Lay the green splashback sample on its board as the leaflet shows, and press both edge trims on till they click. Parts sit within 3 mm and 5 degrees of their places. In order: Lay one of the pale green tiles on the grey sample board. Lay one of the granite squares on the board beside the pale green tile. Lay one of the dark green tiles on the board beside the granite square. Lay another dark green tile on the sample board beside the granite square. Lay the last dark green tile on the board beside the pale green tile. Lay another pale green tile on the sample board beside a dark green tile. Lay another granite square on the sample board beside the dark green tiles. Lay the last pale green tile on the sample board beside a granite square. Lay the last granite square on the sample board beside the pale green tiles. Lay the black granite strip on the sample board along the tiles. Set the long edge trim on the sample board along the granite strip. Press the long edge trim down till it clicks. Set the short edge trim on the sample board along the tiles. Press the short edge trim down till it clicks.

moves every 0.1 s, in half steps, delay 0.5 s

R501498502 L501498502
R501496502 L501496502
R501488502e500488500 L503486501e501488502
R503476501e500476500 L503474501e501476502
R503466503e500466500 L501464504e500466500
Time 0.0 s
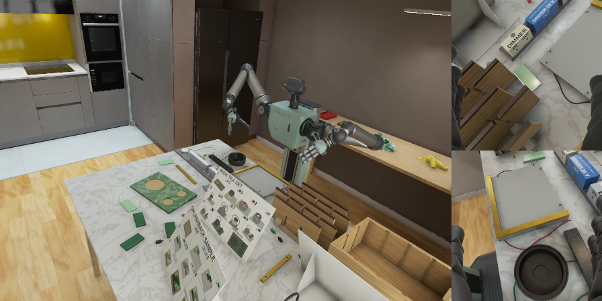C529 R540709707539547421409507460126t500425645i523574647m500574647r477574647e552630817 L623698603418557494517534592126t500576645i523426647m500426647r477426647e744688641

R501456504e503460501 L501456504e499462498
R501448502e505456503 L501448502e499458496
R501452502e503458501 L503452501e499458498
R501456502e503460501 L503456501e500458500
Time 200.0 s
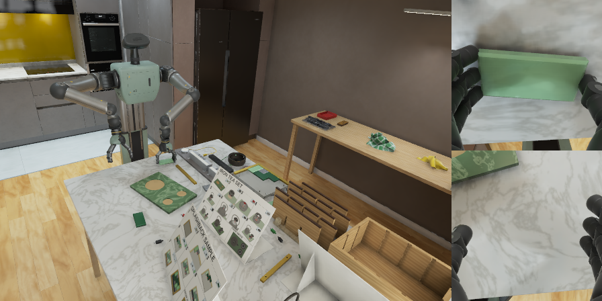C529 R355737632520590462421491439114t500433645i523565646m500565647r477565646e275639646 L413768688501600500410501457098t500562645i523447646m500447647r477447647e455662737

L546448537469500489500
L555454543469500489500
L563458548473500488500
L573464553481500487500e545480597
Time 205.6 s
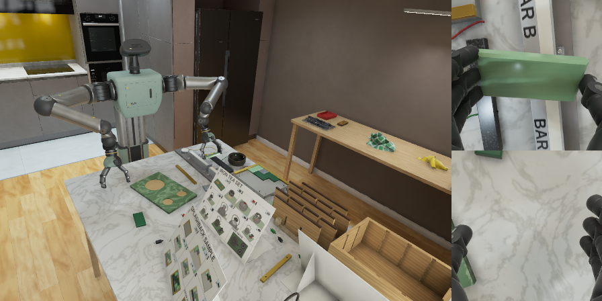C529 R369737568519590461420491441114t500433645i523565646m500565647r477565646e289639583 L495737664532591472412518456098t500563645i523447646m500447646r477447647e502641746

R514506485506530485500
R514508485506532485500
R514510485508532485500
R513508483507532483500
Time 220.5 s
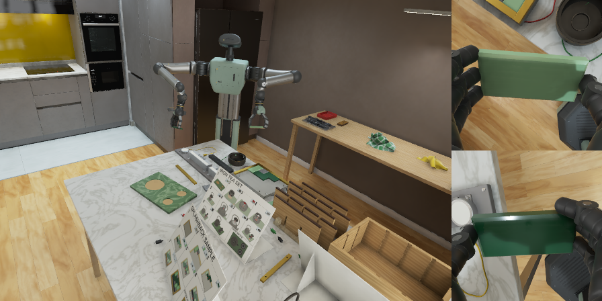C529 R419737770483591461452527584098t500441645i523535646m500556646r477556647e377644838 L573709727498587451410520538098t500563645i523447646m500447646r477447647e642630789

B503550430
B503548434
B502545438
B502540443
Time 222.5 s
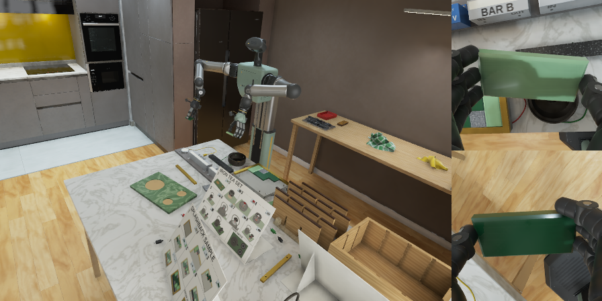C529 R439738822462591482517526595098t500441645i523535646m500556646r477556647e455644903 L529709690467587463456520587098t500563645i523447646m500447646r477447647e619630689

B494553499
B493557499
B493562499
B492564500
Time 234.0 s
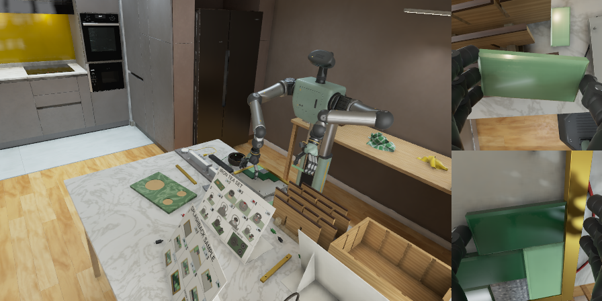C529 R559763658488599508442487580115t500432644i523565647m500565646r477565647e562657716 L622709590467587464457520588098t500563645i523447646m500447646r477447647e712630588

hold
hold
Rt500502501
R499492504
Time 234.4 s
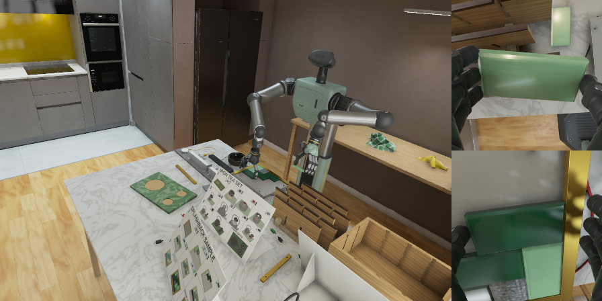C529 R559763657488599508442486580115t500432644i523565647m500565646r477565647e562657716 L623709590467587464457520588098t500563645i523447646m500447646r477447647e712630588

R496472512t500501501
R492450526497500503500
R483442550488500508500t500499500
R474444574480498511500t500498499
R467450591473498513500
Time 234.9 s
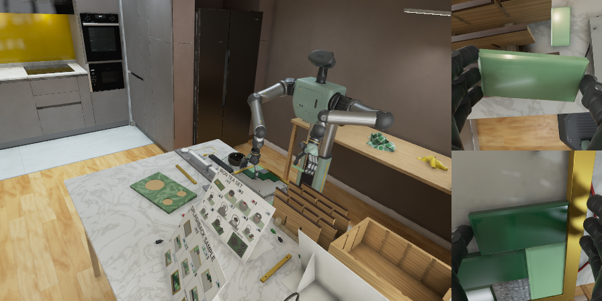C529 R559763657488599508442486580113t500435645i523565647m500565646r477565647e563657715 L623709590467587464457520588098t500563645i523447646m500447646r477447647e712630589

R467454596470498517500
R468460599473498515500
R468464599477498514500
R466470600484498514500
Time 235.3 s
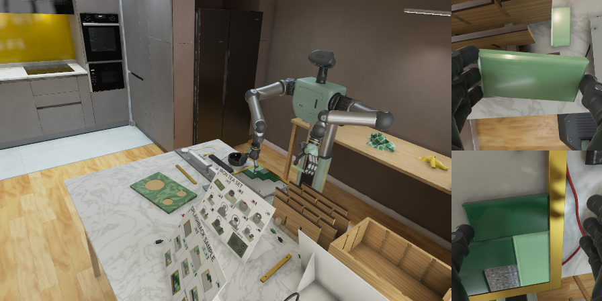C529 R557754662485599505442487581112t500435646i523565647m500565646r477565647e556651723 L623709589467587464457520588098t500563645i523447646m500447646r477447647e712630589

R464474601491500511500
R462480599499502509500
R462486599503502508500e517488602
R466488592506500504500e519488588
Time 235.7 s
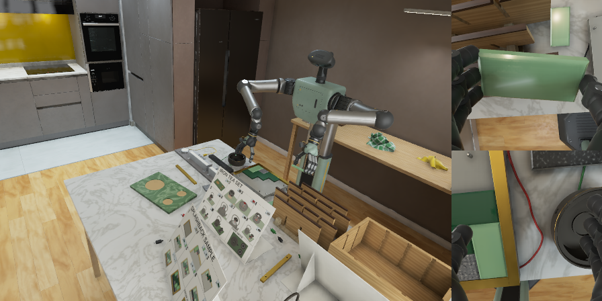C529 R549744682473595484442497581114t500434645i523565647m500565646r477565647e544644755 L622709590467587464457520588098t500563645i523447646m500447646r477447647e712630589

R470490580508502504500e522496571
R478494560506502504500
R486496541
R494496519503500501500
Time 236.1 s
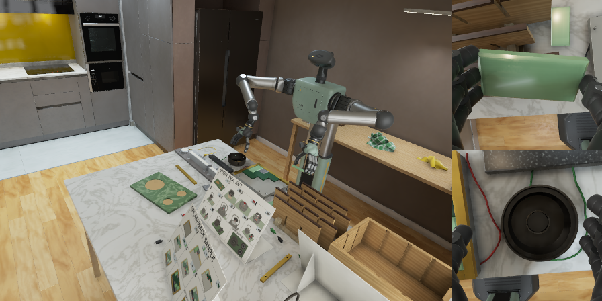C529 R542739701466591477442499581114t500434645i523565647m500565646r477565647e545643784 L623709590467587464457520588098t500563645i523447646m500447646r477447647e713630589

hold
hold
hold
hold
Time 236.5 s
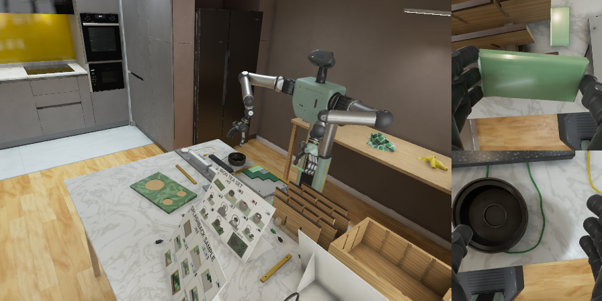C529 R534737719462590481443493582114t500434645i523565647m500565646r477565647e550641801 L622709590467587464457520588098t500563645i523447646m500447646r477447647e712630589

hold
B499503497
B497510490
B494520479
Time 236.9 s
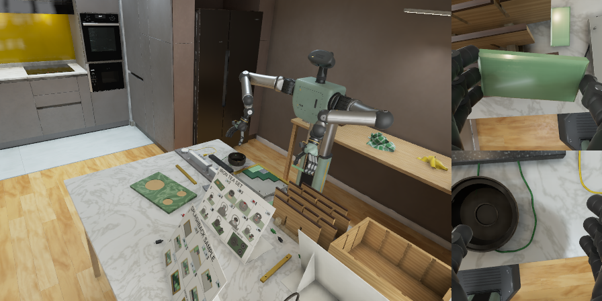C529 R533737723461590482443492581114t500434645i523565647m500565646r477565647e551641803 L622709590467587464457520588098t500563645i523447646m500447646r477447647e712630588

B491531469
B489540460
B487548452
B486554445
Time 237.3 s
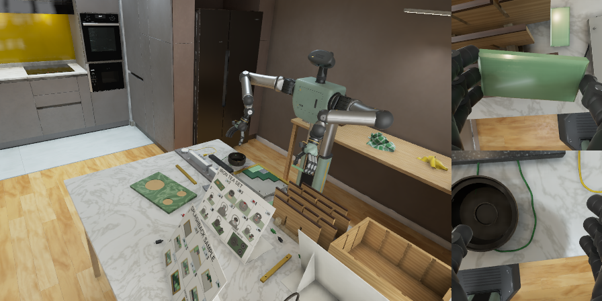C529 R533737724461590482443492582114t500434645i523565647m500565646r477565647e551641803 L622709590467587464458520588098t500563645i523447646m500447646r477447647e712630588

B485560440
B484563437
B484565434
B485564435
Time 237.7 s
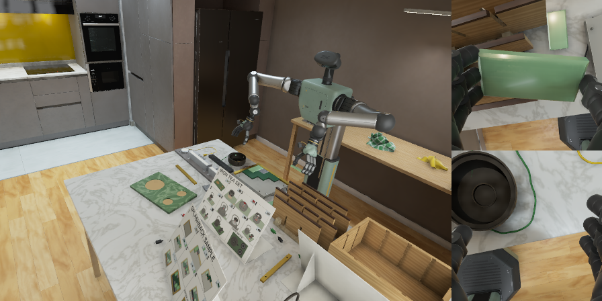C529 R545737729459590486452492587114t500434645i523565647m500565646r477565647e568641806 L620709587463587468467520592098t500563645i523447646m500447646r477447647e710631578

B485562437
B485559439
B486554445
B488546453
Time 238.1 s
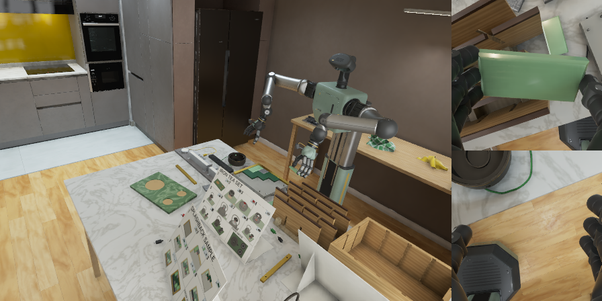C529 R568737736458590494469492595114t500434645i523565647m500565646r477565647e603641808 L614709583458587475485520597098t500563645i523447646m500447646r477447647e701630557

B489539460
B491530469
B494521478
B497510489
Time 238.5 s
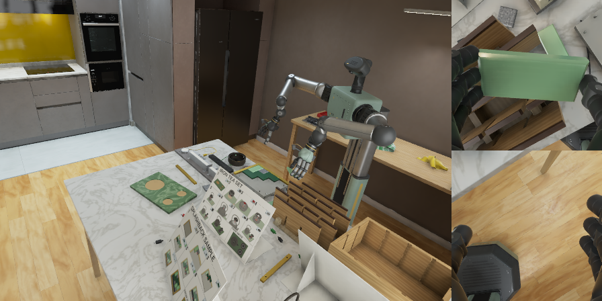C529 R591736738457590502488492599114t500434645i523565647m500565646r477565647e641642802 L608709579454587484503520598098t500563645i523447646m500447646r477447647e688630538

hold
hold
hold
hold
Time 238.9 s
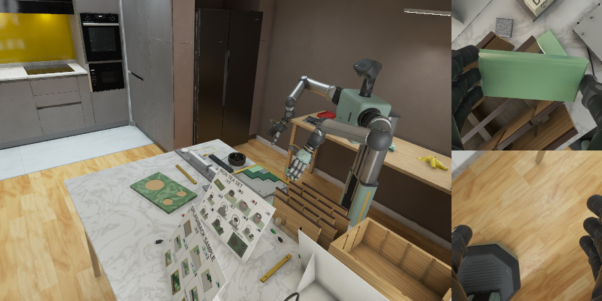C529 R605736737458590507499491600114t500434645i523565647m500565646r477565647e664642795 L604709577452587489514520597098t500563645i523447646m500447646r477447647e678630527

hold
hold
hold
hold
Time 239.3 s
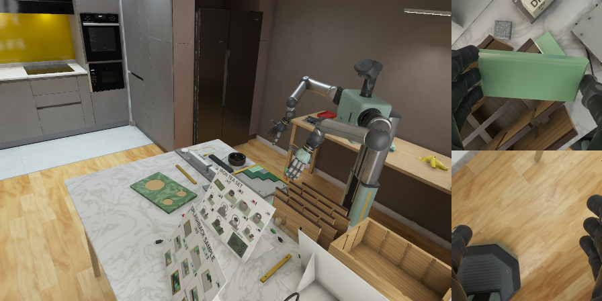C529 R607737738458590507500492600114t500434645i523565647m500565646r477565647e667642794 L603709578452587490515520597098t500563645i523447646m500447646r477447647e676630525

hold
L502498506500502500500
L501506523499508498500
L498516545497516499500
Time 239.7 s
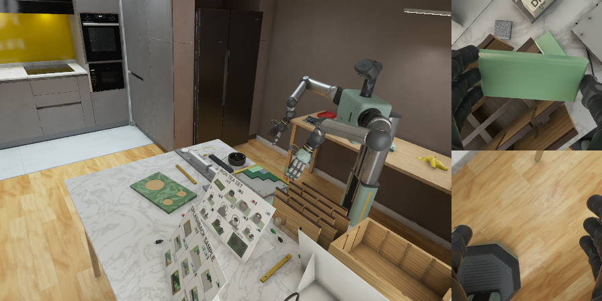C529 R607736738458590508500492600114t500434645i523565647m500565646r477565647e667641794 L604709578452587490515520597098t500563645i523447646m500447646r477447647e676630525

L494526570497524497500
L493532587496530495500
L493536591495530497500
L495538592495532497500e432504555
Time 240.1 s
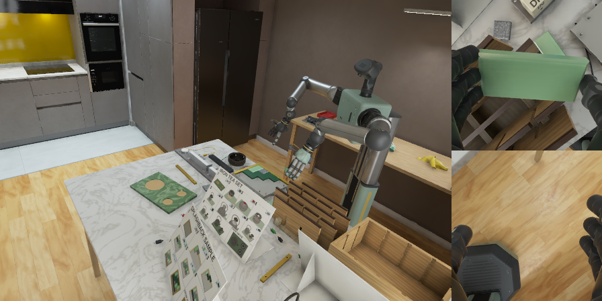C529 R607737738458590508500492600114t500434645i523565647m500565646r477565647e667641794 L603709579452587490517520597098t500563645i523447646m500447646r477447647e676630525

L496542588495532497500e435508558
L495546586496530499500e441518556
L495550584496528499500e444526559
L494554582496528499500e447528562
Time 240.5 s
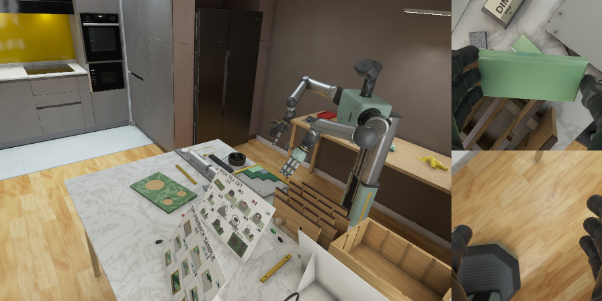C529 R607737738458590508500492600114t500434645i523565647m500565646r477565647e667641794 L602716595453588497535522591098t500563645i523447646m500447646r477447647e666631531

L495558578494528500500e452536563
L495556571494528496500e457534561
L496554552494522487500
L496550531494516481500
